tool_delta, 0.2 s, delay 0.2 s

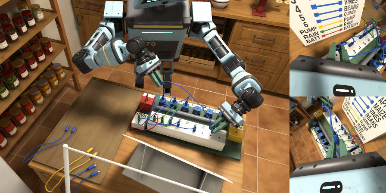R 76 760 789, 54 70 -47, -65 0 -76, 13. L 317 865 608, -70 64 -32, -43 -1 90, 14. Base. Camera 1023, 1 73 68, 100 -1 0

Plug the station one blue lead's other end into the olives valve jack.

R500500500500500500487 L486499511500500500487 B500500500
